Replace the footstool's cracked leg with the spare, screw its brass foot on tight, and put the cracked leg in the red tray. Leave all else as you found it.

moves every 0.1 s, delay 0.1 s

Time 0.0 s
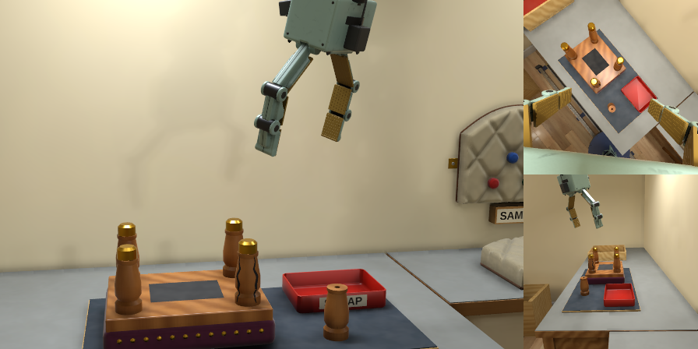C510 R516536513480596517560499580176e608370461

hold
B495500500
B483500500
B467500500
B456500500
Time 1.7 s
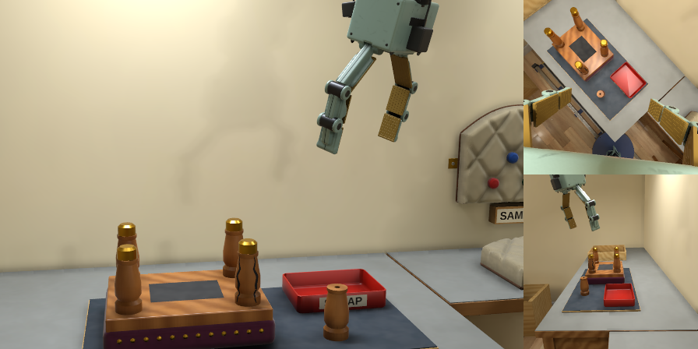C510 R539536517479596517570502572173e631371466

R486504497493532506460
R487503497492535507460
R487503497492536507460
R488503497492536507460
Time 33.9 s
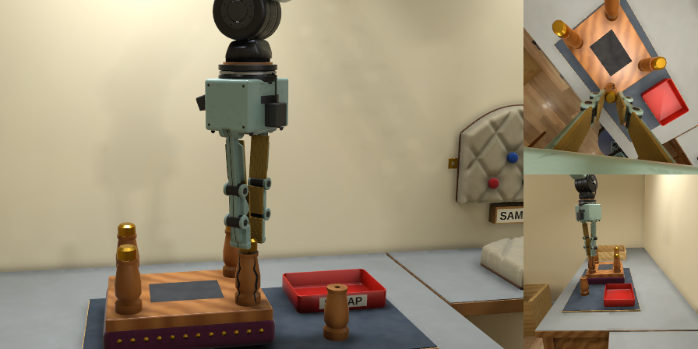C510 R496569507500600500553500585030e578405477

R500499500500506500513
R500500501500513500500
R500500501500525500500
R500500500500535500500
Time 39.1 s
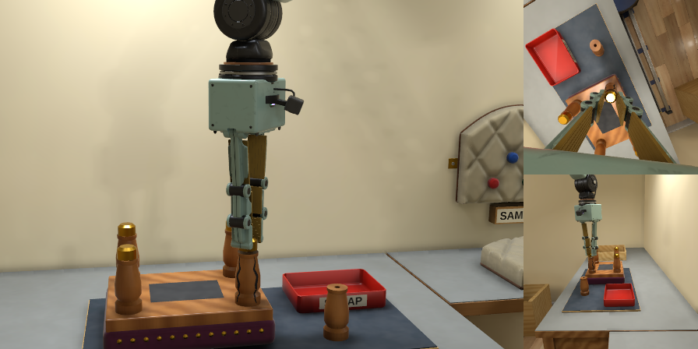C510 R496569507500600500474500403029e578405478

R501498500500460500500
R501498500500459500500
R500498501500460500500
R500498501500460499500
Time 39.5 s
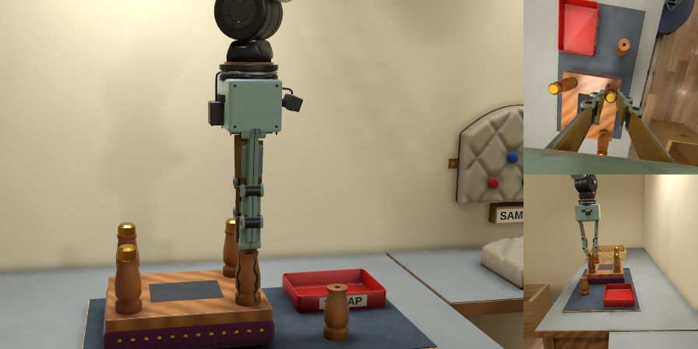C510 R496569507499600500534500406029e578405478

R500498501500460500500
R500498501500459500500
R500498501500459500500
R500498501500460500500
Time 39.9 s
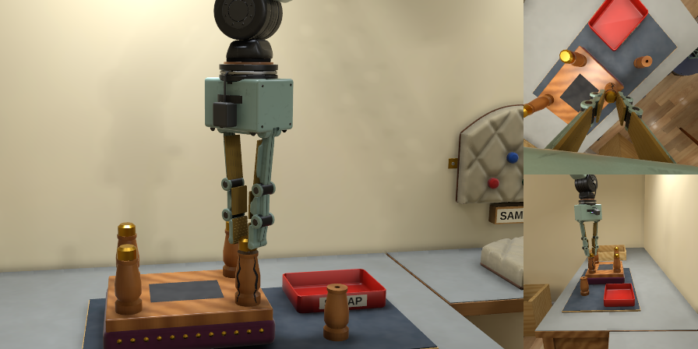C510 R496569507500600500582500443029e578405478

R500498501500460500500
R500498501501460500500
R500498501501460500500
R500497501500460500500
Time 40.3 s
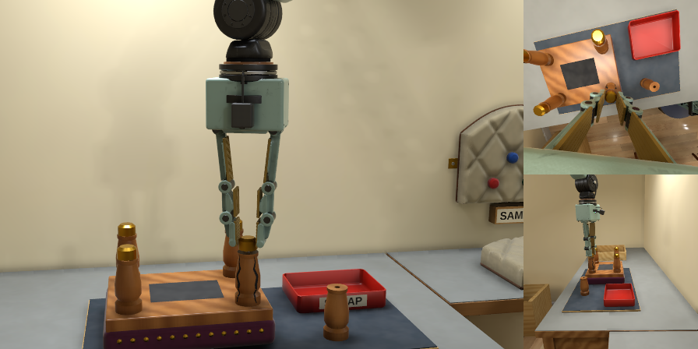C510 R496569507500600500600500500029e578405478

R500497501500459500500
R500497501501459500500
R500497501501460501500
R500497501500460500500
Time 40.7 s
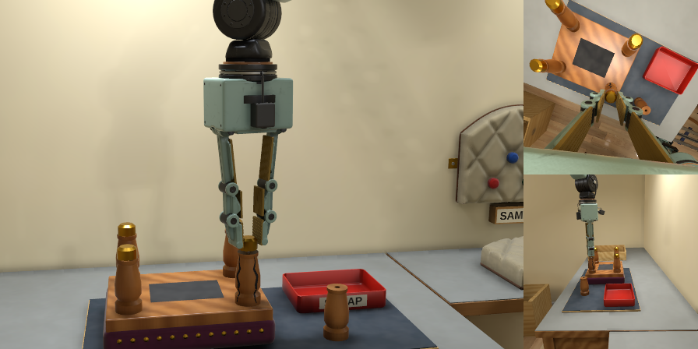C510 R496569507500600500582500557029e579405478

R499497501500465500500
R500500500500480500500
hold
R500500500
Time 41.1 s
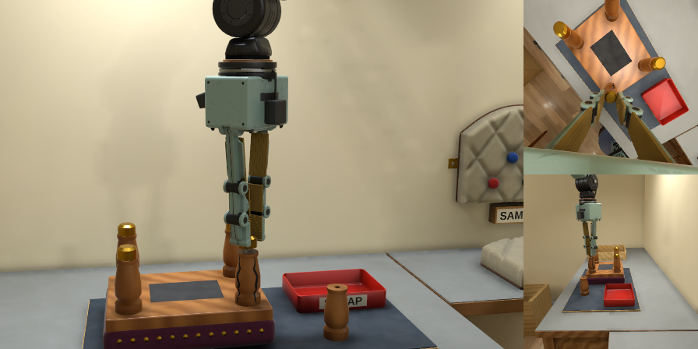C510 R496568507500600500553500585029e579405478

R500499500500500500500
R500497500
R499491501
R495488503
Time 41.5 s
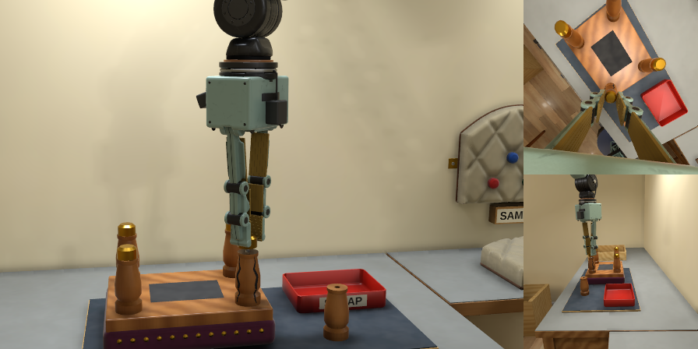C510 R496567507500600500552500585029e579404477

R486493507
R475504511500501500500
R466516515500502499500
R462525517500502500500
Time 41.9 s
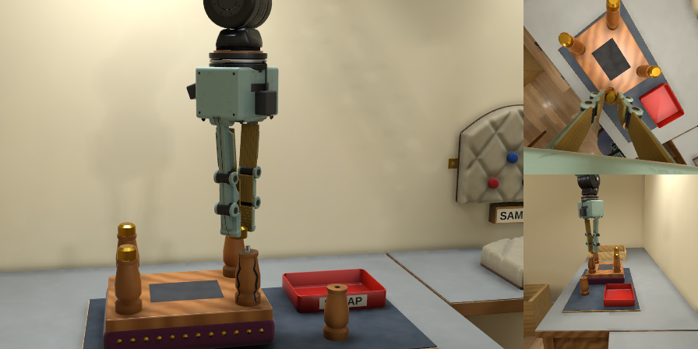C510 R488566511501600499553500585029e573411480

R462531517501502502500
R466533515
R473535512501501503500
R481535509
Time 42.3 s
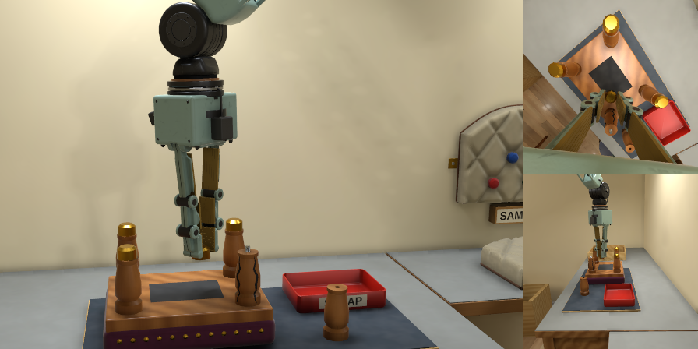C510 R473579518502600499555500583029e560428486

R490528505501501502500
R497518501501501502500
R500512500
R501508499
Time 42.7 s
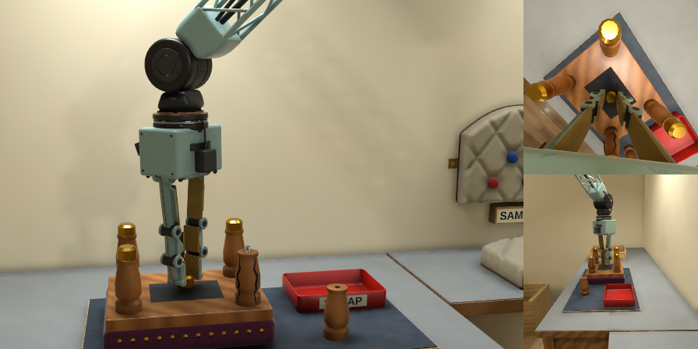C510 R469590520501600500556500583029e557434487

R500504500
hold
R500501500
hold
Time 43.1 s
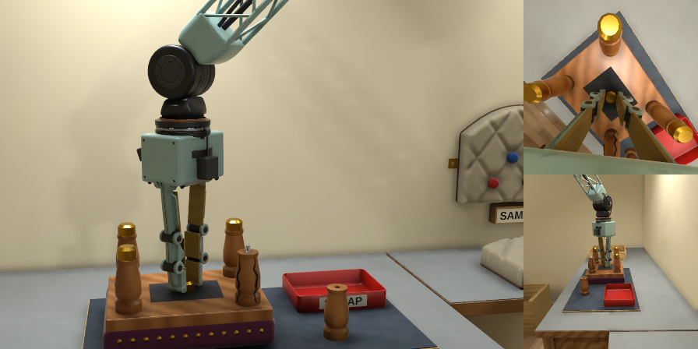C510 R469591520500600500556500583029e556434487

R500501500500500500520
hold
hold
hold
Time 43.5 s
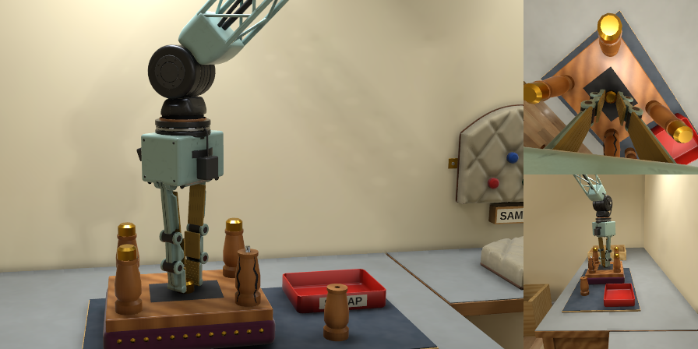C510 R469592520500600500556500583040e556435487

hold
hold
R500498500501500500515
R500492500503501499500
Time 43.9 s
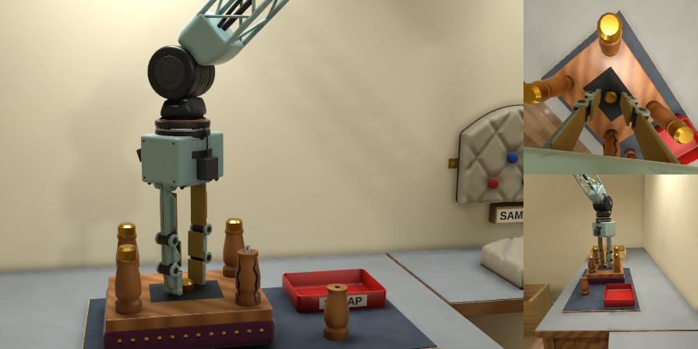C510 R469592520500600500556500583053e556434487

R501485499506502499500
R503483499512503498500
R506483498517504497500
R507484496520504498500
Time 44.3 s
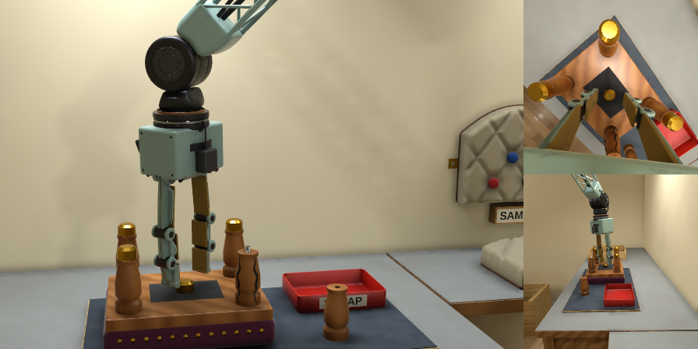C510 R470586520502599512559489580064e557429479

R510485496520504500500
R512485494520503502500
R514486493520502504500
R515487492519501506500
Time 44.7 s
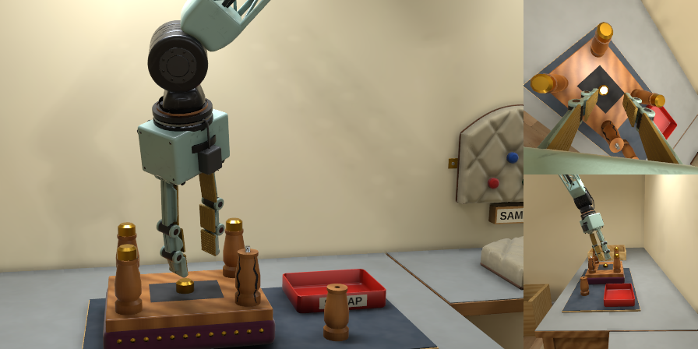C510 R475580518502593538564470571064e560421465

R516487491517500508500
R516489491514499509500
R518489491512499510500
R517490491508498512500
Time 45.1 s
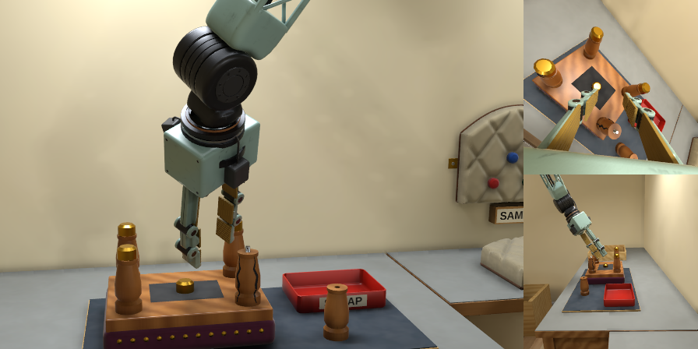C510 R481574514490581557568464563064e565413455

R517491491505498512500
R517492491502497512500
R516493491499497512500
R517492491496498513500
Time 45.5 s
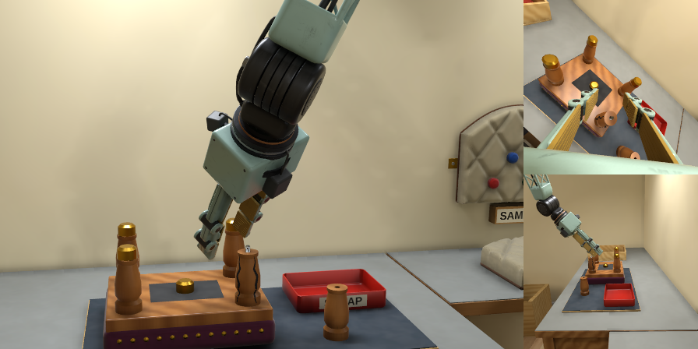C510 R489571510472573562572473564064e572405451

R517493491494499512500
R516495491493499511500
R514495493492499510500
R510496495493500507500
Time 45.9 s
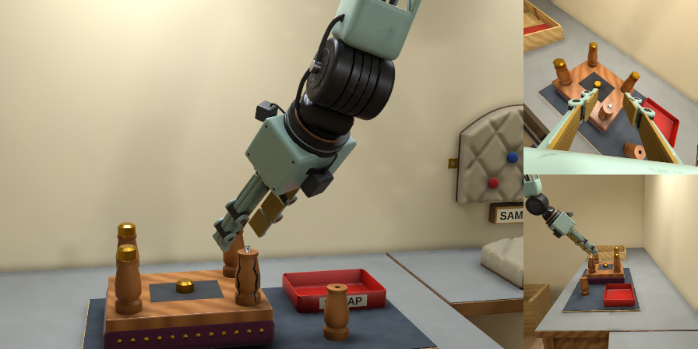C510 R495568506459571556573490567064e578400453

R507498497495500504500
hold
R501500500
hold
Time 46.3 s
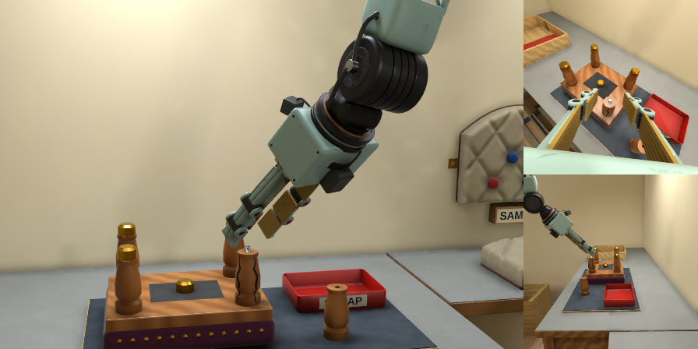C510 R498567505452572551573500568064e583397455

hold
hold
R499510501500500500494
R498520502
